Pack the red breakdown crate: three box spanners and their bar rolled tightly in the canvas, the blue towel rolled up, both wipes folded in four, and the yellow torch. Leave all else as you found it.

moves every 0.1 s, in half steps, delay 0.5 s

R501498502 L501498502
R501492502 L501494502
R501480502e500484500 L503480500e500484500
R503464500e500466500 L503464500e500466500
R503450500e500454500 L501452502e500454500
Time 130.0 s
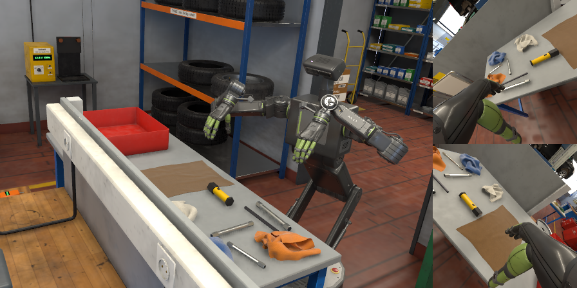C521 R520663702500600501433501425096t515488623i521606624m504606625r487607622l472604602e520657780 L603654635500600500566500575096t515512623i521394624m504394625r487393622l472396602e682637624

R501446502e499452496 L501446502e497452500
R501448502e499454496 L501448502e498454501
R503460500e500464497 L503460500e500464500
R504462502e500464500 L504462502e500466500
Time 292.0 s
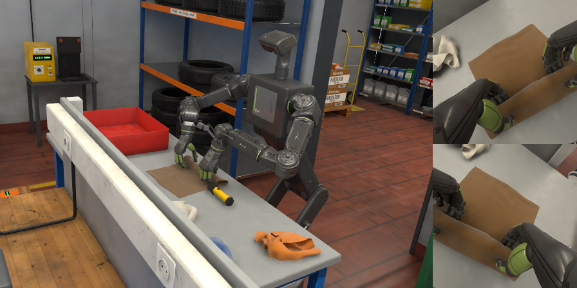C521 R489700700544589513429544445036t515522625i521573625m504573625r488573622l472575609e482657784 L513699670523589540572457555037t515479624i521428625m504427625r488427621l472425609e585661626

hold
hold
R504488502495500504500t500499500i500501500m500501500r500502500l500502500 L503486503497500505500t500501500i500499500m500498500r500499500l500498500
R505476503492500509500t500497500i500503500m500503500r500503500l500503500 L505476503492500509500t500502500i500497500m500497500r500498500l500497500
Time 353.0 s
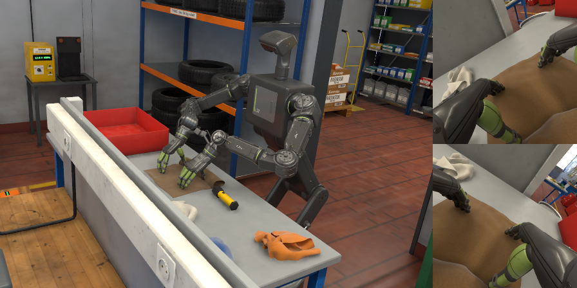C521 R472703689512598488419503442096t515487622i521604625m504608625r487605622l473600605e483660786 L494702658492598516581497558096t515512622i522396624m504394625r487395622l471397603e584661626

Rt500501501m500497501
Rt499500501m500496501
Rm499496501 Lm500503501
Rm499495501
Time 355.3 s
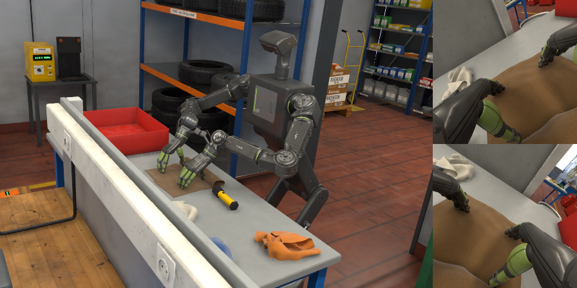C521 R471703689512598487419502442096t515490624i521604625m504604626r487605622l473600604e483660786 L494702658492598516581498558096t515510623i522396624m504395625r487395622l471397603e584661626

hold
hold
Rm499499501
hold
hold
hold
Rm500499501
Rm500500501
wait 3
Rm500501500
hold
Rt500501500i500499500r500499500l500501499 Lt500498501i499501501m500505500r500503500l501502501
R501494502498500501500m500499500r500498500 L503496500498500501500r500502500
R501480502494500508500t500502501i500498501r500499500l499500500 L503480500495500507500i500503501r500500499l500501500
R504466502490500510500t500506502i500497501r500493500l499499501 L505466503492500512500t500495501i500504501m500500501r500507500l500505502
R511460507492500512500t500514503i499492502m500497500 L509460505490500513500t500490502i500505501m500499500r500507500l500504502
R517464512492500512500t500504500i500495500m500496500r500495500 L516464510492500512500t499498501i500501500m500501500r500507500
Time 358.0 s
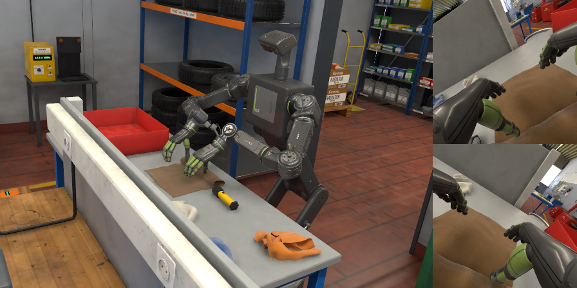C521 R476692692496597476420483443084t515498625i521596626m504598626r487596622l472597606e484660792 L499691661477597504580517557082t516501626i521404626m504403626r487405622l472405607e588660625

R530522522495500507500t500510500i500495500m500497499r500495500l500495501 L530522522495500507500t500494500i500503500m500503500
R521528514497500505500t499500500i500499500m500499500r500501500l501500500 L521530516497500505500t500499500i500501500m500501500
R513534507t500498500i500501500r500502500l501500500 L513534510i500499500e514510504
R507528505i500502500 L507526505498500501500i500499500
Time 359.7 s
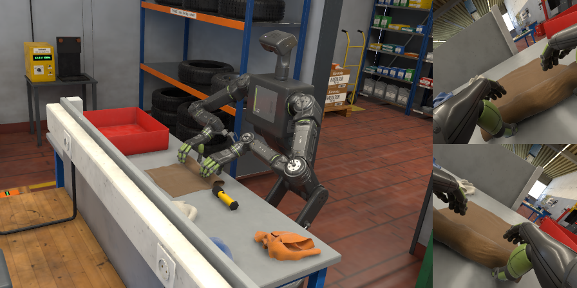C521 R490700702483593467423467445070t515504625i521589625m504589625r487589622l473592608e492668804 L512699671463593495576533555070t515495624i521411625m504411625r487410622l473408608e597668627

R487492490506500495500 L487494490503500495500
R487494490503500495500 L486494489505500493500
R487496490503500495500t500501500 L487494490505500493500
R487496490503498495500 L487494490503500495500
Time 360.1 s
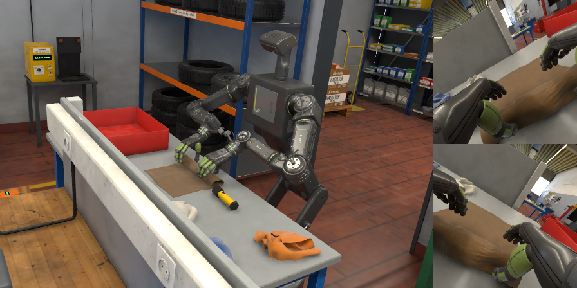C521 R486698699487594469422472445070t515504624i521589625m504589625r487589622l473592608e490666801 L509697668467594498578528556070t515495624i521411625m504411625r487410622l473408608e595666626

R486496489503500495500 L487494490503500495500
R486496489505500493500 L486496489503500495500t500500501e488486494
R488496492503500495500 L487498490505500496500
R493496495 L493498495503500497500
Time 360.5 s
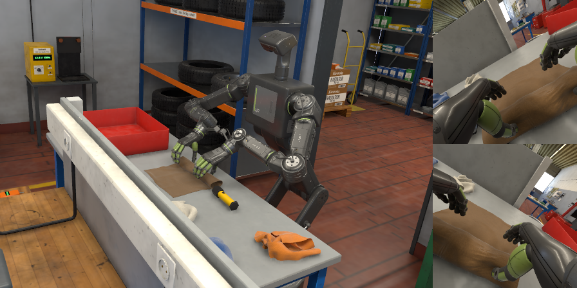C521 R483697697492596473421477444070t515504624i521589625m504589626r487589622l473592608e487663798 L505696666472596501579523557070t515496624i521411625m504411625r487410622l473408608e593664626

hold
R504498502500500500500
R504498502
hold
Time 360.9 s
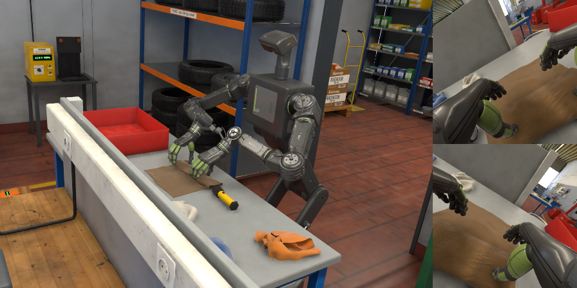C521 R480697695496597476420483443070t515504624i521589625m504589626r487589622l473592608e486662795 L502696664476597504580517557070t515496624i521411625m504411625r487410622l473408608e590662625

R501498502502500499500t500499500i500502500m500501500r500502500l500501500 L504498502502500499500t500501499i500499500m500498500r500499500l500499500
R508494506506500492500 L511494507504500492500
R514492511510500487500t500496500i500504500m500504500r500504500l500503499 L519492513508500488500t500504499i500496500m500496500r500496500l500497499
R519494513507500489500 L524494517508500488500
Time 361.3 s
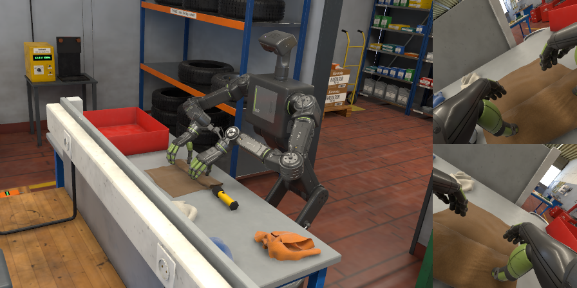C521 R479697694497597477420484443070t515504624i521589625m504589626r487589622l473592608e485661795 L501696663477597505580516557070t515496625i521411625m504411625r487410622l473408608e590661625

R523500515505500493500t500494500i500505500m500506500r500505500l500505498 L527500517505500493500t500506500i500494500m500495500r500495500l499495498
R523506515 L525506515502500496500i500496500
R520510515502500499500 L523512515l500498499
R517516512 L519516513r500499500
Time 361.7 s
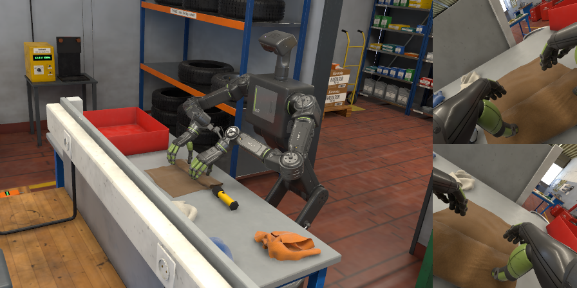C521 R480697695500598479419487442071t515504624i521590625m504590626r487591622l473592608e485661794 L502696664480598507581513558072t515496624i521410625m504410625r487409622l473408608e589661625

R512520508e503504507 L513518510
R509524505 L509522505
R505522503t500501500r500495500l500496502 L505522503t500496500i500501500m500501500r500502500l500499500
R505512503t500507501i500497501m500498500 L505514503t500492501i500503500m500503500r500506500l500503501
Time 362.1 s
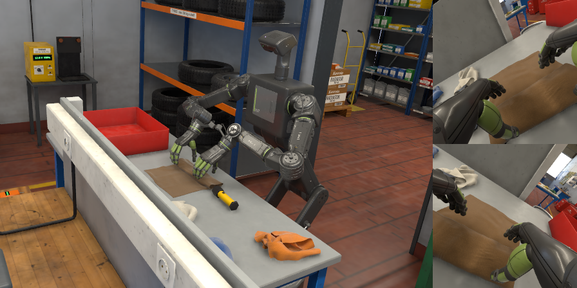C521 R484697698506598483419494442082t515498625i521595626m504596626r487596622l473596606e485660795 L507696667486598511581505558083t515502624i521404625m504405625r487404622l472404606e590661625

Rt500502500i500499500m500501500 Lt500498500i500501500m500501500r500505500l500502501
R505500503t500506501i500497500m500498500r500498500 L505502503t500492501i500505501m500504501r500506500l500504502
Rt500502499m500495499 L505502503502500499500t500501500i500501500m500501501r500503500l500502501
R504500505502500499500i500497500m500495500r500499500 L507502505t500493500i500504500m500503500r500504500l500502501
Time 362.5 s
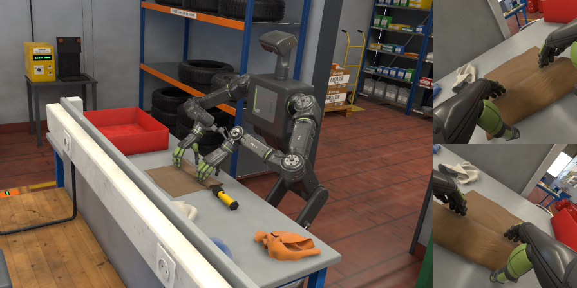C521 R487701700506598483419495442084t515497624i521596626m504597626r487596622l473597606e486662797 L510700669486598511581505558085t515503624i521404625m504404625r487404622l473405607e592664625

R504498505t500501499i500496500m500495500r500497500l500498501 Lt500499499m500505500
R505498503t500502500m500496500 L505500503502500499500i500504500
Rt500504500i500496500m500495500r500496500l500496501 L505500503t500499500i500505500m500506501r500503500l500502501
R505500503i500496500m500496500 L507500502
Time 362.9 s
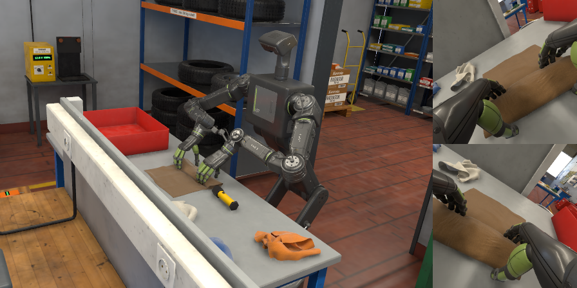C521 R487703700506598483419495442079t515501625i521594626m504596626r487592622l472593608e487663797 L511702670486598511581505558078t515498625i521406626m504405625r487408622l473407608e593665626

R505500503t500505500i500496500m500495500r500496500l500497500 L505500503t500494500i500502500m500501500r500504500l500504500
R507498505i500495500 L505500503t500486500i500505501m500502500
Rt499505500m500495500r500496500l500497500 L505500503t501479498i500509500m499505499
R505500503i500495500 L505500503t501478498i500511500m500506500r500504500l500501500
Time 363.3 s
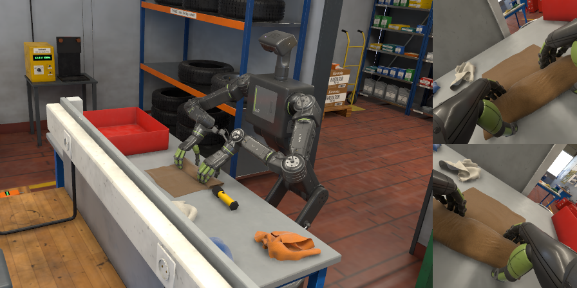C521 R488703701506598484419496442072t515504624i521591626m504591625r487590622l472591608e487663797 L511702670486598512581505558070t515494624i521409625m504408625r487410621l473409609e593665626

R505500503t500505500i500495500m500495500r500496500l500496500 L505500503t501482497i500511499m500507499r500505500l500503500
R505500503500500497500i500495500 Lt501486498i500511499m500508500r500507500l500506500e497494497
R505498503t500505500i500495500m500495500r500496500l500497500 L504498502t500489498i500511499m500508500r500507500l500507500
R505498503500500500500l500498500 L504498502t500492499i500510499r500506500l500505500
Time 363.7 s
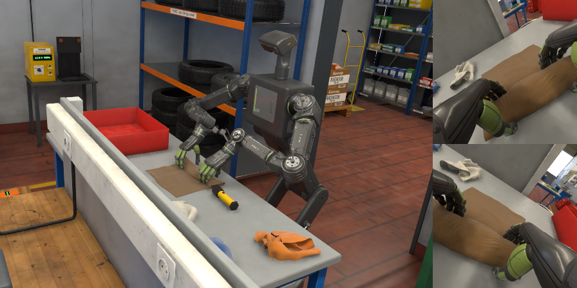C521 R489703701506598484419496442065t515507624i521589625m504587625r487586622l473587609e487663798 L512702671486598512581504558065t515491624i521412626m505410625r487413621l473414609e593665626

R505500503t500505500i500495500m500495500r500496500l500497500 L505500503r500506500l500504500
R505500503t500505500i500495500 L507502505t500494499m500505499r500506500l500503500
Lt499496499i500506499l500503500
R504500502i500495500 Lt499498500i500504500m500503500
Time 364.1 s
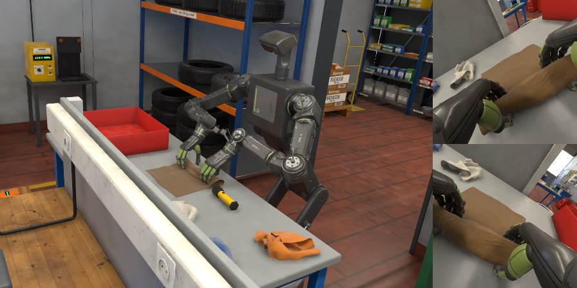C521 R490703702507598484419496442059t515510624i521585625m504583625r488582622l473583609e487663798 L513702671487598512581504558044t516476623i521418626m504416625r488418621l473417609e593665626

Rt500502500i499499500m500499500r500497500l500497500 Lt499499500i500503500
Rt501510499i499495499m500497499 L504502502t499500500i500502500m500501500
Rt501518497i499491499m500495499l500497500 Lr500504500l500501500
Rt502521497i500488499m500494499 Lt499499500
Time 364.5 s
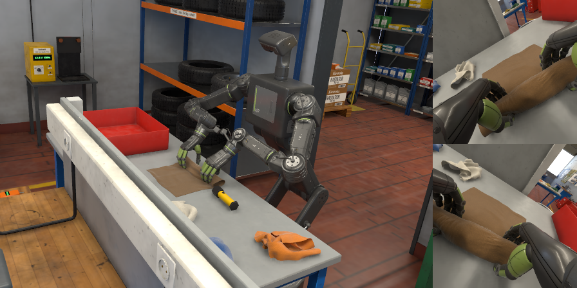C521 R490703702507598484419496442053t515513624i521582625m504580625r488578622l472580609e487663799 L513702672486598512581504558041t516476624i521421625m504420625r487422622l473423609e593665626

Rt501518496i500489499m500493499r500497500l500497500 Li500501500
Rt501512498i500490499m500495499l500497500 Lt499499500
Rt500507499i500491499m500496500r500496500l500497500
R500500500t500504499i500493499m500498500l500498500 Lt499499500
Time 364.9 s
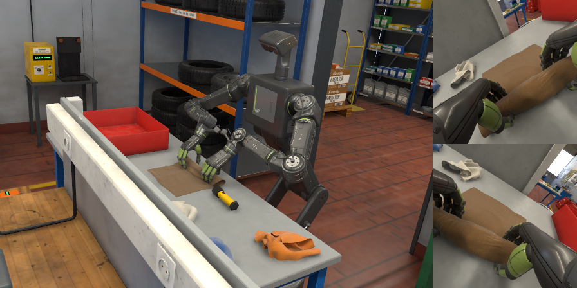C521 R490703702507598484419496442051t515514624i521582625m505579625r488575622l472578609e487663799 L514702672487598512581504558042t516479624i521422625m504421625r487424622l473424609e593665626

R499498498503500495500t500501500i500494499m500499500l500498500 L500498500503500495500
R497496497510500487500t500501500i500495500 L499496498509500485500i499500500
R497494497513500481500t500501500 L497494497513500481500t500499500i500499500
R496494498515500480500t500499500i500497500m499502500r500503500l500503500 L496494498515500480500t500501500i500499500r500500499l500498500
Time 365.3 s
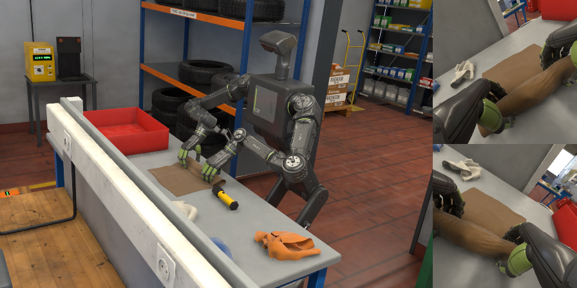C521 R491703703507598484419496442039t516523623i521580625m505574625r488573622l472575609e487663799 L514702672487598512581504558043t516480624i521423625m504422625r487425622l473425609e593665626

R497494497513500481500t500497501i500498500m499503501r500505500l500506500 L496492498515500480500t500502500i500501500m500502500r500498499l500497500
R497492497513500481500t500496501i500499500r500506500l500506500 L499492498513500481500t500503500l500496500
R496494498512500483500t500498500i500498500m500502501r500503500l500503500 L497494497512500483500t500497499i500501500m499500500r500502500l500501500
R495494497513500484500 L496494498512500483500t500492499i500502500m500501500
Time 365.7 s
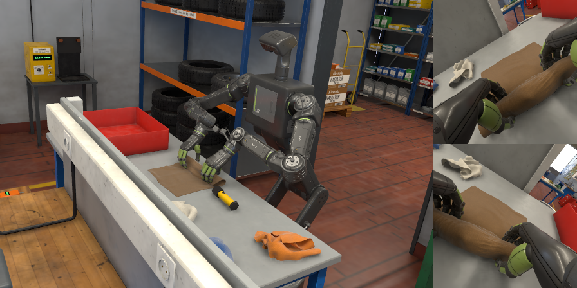C521 R490703702510598486419500442040t515521624i521579625m505573625r488570622l472572609e486662797 L514702672490599514582500558043t515480624i521423625m504422625r487425622l473425609e592664625

R496496495513500484500t500502500i499497500m500500501r500499500l500499500 L495496497511500486500t501487498i500504500m500502500
R496496495510500484500e492486481 L496496495511500486500i500505500
R496496498510500487500t500503500r500494500l500494500 L497496497509500485500t501491499i500505500m500503500r500502500l500502500
R496498498510500487500t500508499i500496500m500498500r500494500l500494500 L495498497509498485500r500503500
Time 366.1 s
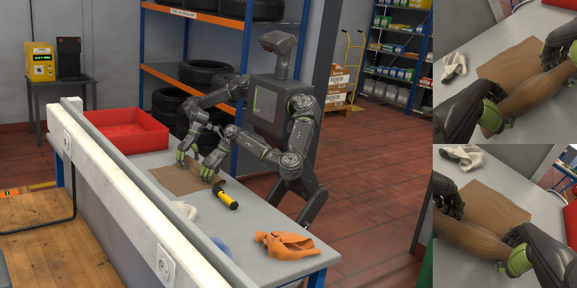C521 R490702702526596497420520443042t515518625i521577625m504574625r488575622l472577609e484660793 L513701672506597525580480557044t515482624i521423625m505422625r487424621l473423609e589662625

R496498498508500488500t500512498i500494499m500497499r500494500l500494500 L495498497510500487500t500492499i500505499m500504500r500504500l500503500
R497498497508500488500t500512498i500494499m500496499 L497498497508500488500t500494499r500504500l500503500
R497498497508500488500t500509498i500494499m500496499r500497500l501497500 L497498497507500489500t500496499m500503500r500504500l500504500
R496498498508500488500t500503500r500497500l501497500 L497498497508500488500t500499500i500501500
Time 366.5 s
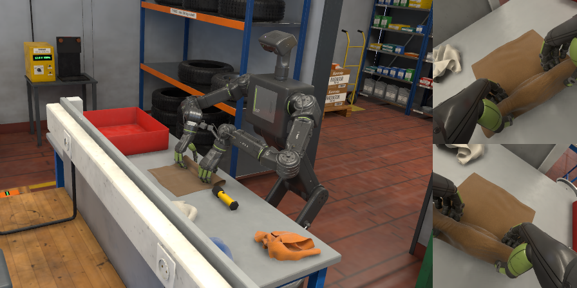C521 R489701701538592506424535446040t515519624i521574625m504574625r488575622l472577609e482657788 L512700671518592534577465554036t515475624i521426625m504423625r487426622l473425609e586660625

R497498497508498491500m500497500r500497500l500497500 L496498498508500488500r500503500
R497498497508500491500t500499500r500497500l500497500 L496498498507500489500l500501500
R499498498506500492500t500499500i500499500r500497500l500497500 L499496498506500492500t500499500m500501500r500503500l500502500
R500496500502500496500t500498500 L500496500t500501500
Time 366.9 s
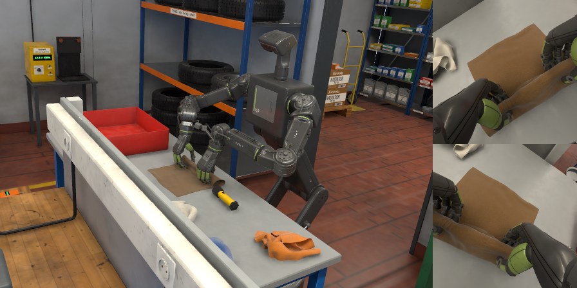C521 R488701701547588512428546448027t515529623i521570625m504571625r488569622l472571609e482656784 L511700670527588540573454552026t516469623i521430625m504426625r487429622l472427609e582659626

Rt500498501
R501498502500500500500t500498501 Li500499500
Rt500498501i500500501 Lt500501500
Rr500499500
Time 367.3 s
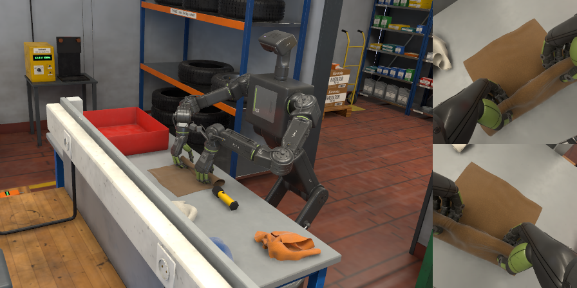C521 R487701700554582517432555451022t515531623i521567625m504568625r488565622l472567609e481656780 L510700670534582545568445548025t516469623i521431625m504428625r487432622l472430609e579659628

Rl500499500
Ri500499500r500498500 Lt500501501
Rt500501500m500499501l500498500
R500496500497500505500t501500500r500501500l500501500 L500498500497500505500l500499500
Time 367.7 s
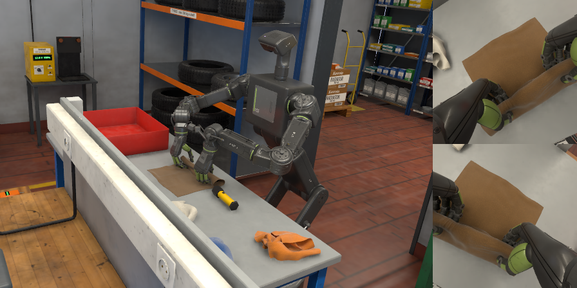C521 R487700700555581518433557452024t515528624i521567625m504568625r488563622l473565609e481655779 L510699670536581546567443548026t515471624i521431625m504429625r487433622l472432609e579658628

R496494498492500512500t500499500i500501500m500501500r500504500l500504500 L497496497492500512500t500503500i500499501r500497500l500497500
R495496497489500514500t500495500i500505500m500504500r500509500l500509500 L496496495489498514500t500505500m500499501r500495500l500495500
R496496495489500514500t500498500i500502500m500502500r500506500l500506500 L495496497489498514500l500495500
R493496495490500513500t500494500i500505500m500505500r500508500l500508500 L493496495490500513500t500505500i500498500m500498500r500495500l500495500
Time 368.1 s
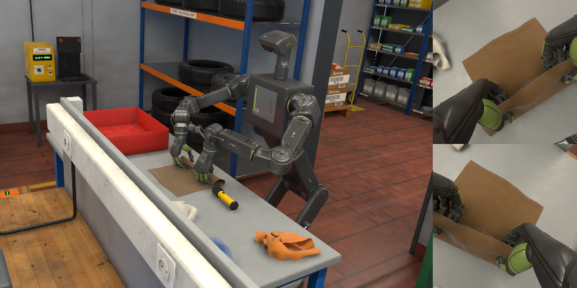C521 R487700700556581518433557452025t515527624i521567626m504567625r488562622l472564609e481655779 L510699670535581546567443548027t515472624i521430625m504429625r487433622l472432609e579658628

R492496496493500511500t500498500i500501500m500501500r500503500l500503500 L493496495493500511500t500502500i500499500m499500500r500498500l500498500
R493496495494500508500t500495500i500505500m500505500r500505500l500505500 L493496495495500509500t500504500i500497500m500497500r500496500l500497500e503494495
R496498495494500508500t500498500i500501500m500501500r500502500l500501500 L493498495495500509500t500502500i500499500m500499500r500499500
R493498495494500508500t500495500i500504500m500504500r500504500l500504500 L493496495494500508500t500504500i500496500m500497500r500496500l500496500
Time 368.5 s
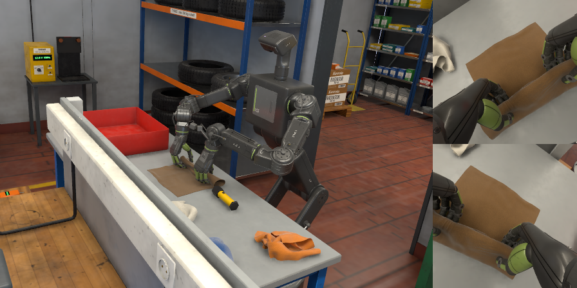C521 R486700699550586514429549449027t515526624i521568626m504568625r488566622l472568609e481655781 L509699669530586542571451551031t515474625i521429626m504429625r487431622l472429609e580658627

R493498495495500507500t500498500i500501500m500501500r500502500l500502500 L495498497495500507500t500501500i500499500m500499500r500499500l500499500
R493498495495500507500t500496500i500504500m500504500r500504500l500504500 L493498495495500507500t500504500i500496500m500497500r500496500l500497500
R493498495495500507500t500499500i500502500m500502500r500502500l500502500 L493498495495500507500t500501500i500499500m500499500r500499500l500499500
R493496495495500507500t500497500i500503500m500503500r500503500l500503500 L493498495495500507500t500503500i500497500m500497500r500497500l500497500
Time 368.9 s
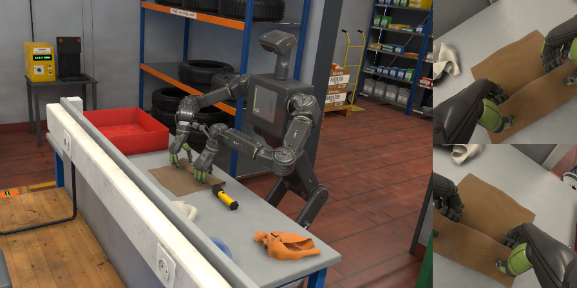C521 R484700698542590509426540446035t515522624i521572626m504572626r488572622l472574609e481656783 L507699667522590537575460553037t515479625i521427626m504427626r487427622l472425609e582658626

R493496495497500505500r500501500 L493498495497500505500i500499500m500499500r500499500
R495498497497502505500t500497500i500502500m500502500r500502500l500502500 L495498497497500505500t500503500i500497500m500497500r500497500l500497500
R495498497495500507500 L495496497497500505500t500502500i500499500m500499500r500499500l500499500
R495498497497500505500t500498500i500502500m500502500r500502500l500502500 L495498497497500505500t500502500i500498500m500498500r500498500l500498500
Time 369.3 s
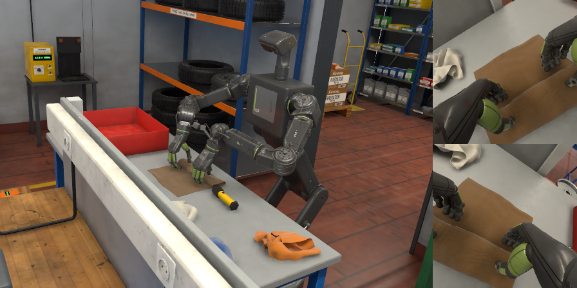C521 R482700696537593505424534445042t515518624i521575626m504575626r488576622l472578609e482656784 L505699666517593533576466555042t515482625i521425626m504424626r487424622l472422609e582658626

R493498495497500505500r500502500 L493498495497500505500
R495498494497500505500t500498500i500502500m500502500r500502500l500502500 L493498495497500505500t500502500i500498500m500498500r500498500l500498500
R495498497497500505500 L493498495497500505500
R497496497
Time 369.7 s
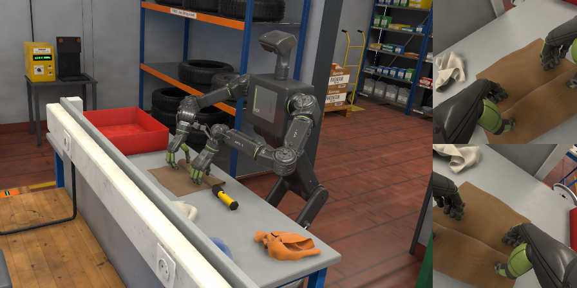C521 R480700695533594502422529444048t515515624i521578626m504578626r488578622l472581609e482656784 L503699664513594530578471556048t515484625i521422626m504422626r487421622l472419609e582658626

R500496500498500501500 L500498500498500501500
hold
hold
R491498492497500505500t500502500i500499500m500498500r500499500l501498500 L492496494497500505500t500498500i500501500m500501500r500501500l501502500
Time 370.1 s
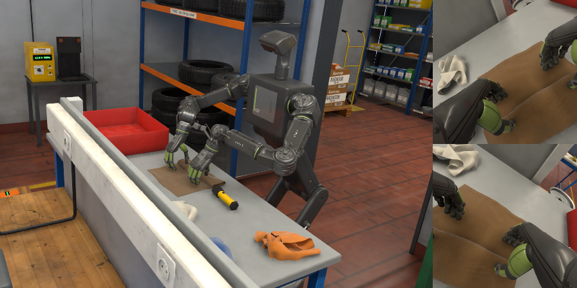C521 R478700694529596500421524443051t515514624i521580626m504580626r487581622l472583609e482657784 L501699663509596528579476556051t515486625i521420626m504420626r487419622l472417609e583658626

R480498485495500509500t501505500i500498500r500494500l501494500 L481496487495500509500t500499500i500500499r500504500l501504500
R480502485495500509500t500503500i500497500m500497500r500497500l500497500 L480502485493500511500t501493499i500503499m500502499r500506500l500506500
R486508489494500508500t500507499i500497499m500498499r500494500l500495500 L486508489494500508500t500496500i500504500m500504500r500503500l500503500
R489516493492500509500t500502500i500497500m500497500r500499500l500499500 L489516493494500508500t501494499m500502499r500504500l500504500
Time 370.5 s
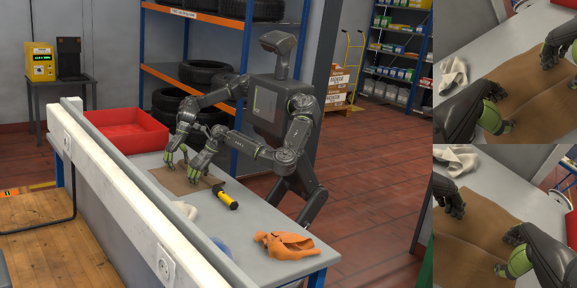C521 R477700693528596499421522443053t515513624i521581626m504581626r487581622l472583609e482657784 L501699663508596527579478557053t515487625i521419626m504419626r487419622l472417609e583658626

R492518496492500509500t500502500m500499500r500496500l500496500 L493518495495500509500t500493499i500504500m500503500
R499510498495500507500i500500501r500499500l500499500 L499512498495500507500t500496500i500502500m500501500r500502500l500501500
Rt500497501i500503500m500504501r500503500l500503500 Lt500504501i500497500m500497501r500496500l500496500
R504504502t500495500i500505499m500506500r500507500l500506500 L503504503t500509501i500494500m500495501r500492500l500494500
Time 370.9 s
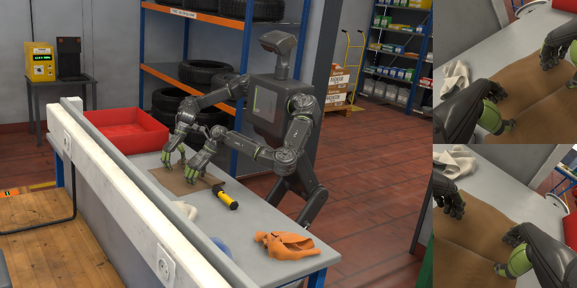C521 R474700690523597496420517443049t515515624i521579626m504579626r487577622l473579609e482657783 L497699660503597523580484557051t515486624i521420625m504420625r487422622l473420609e583658626

R504504502500500500500t500494500i500505499m500507500r500508500l500508500 L504504502500500500500t500509500l500493500
R505504503t500494500i500505500m500509501r500509500l501505500 Lt500508500i500495500m500491501r500490500l500494500
R504504505500500500500t500495500i500504500m500509501r500510500l500505500e498496504 L503504500501500502500i500496500m500491501r500491500
R503504503498500501500t500495500i500504500m500511501r500511500l500504500 Lt500505500i500495500m500487500r500489500l500496500
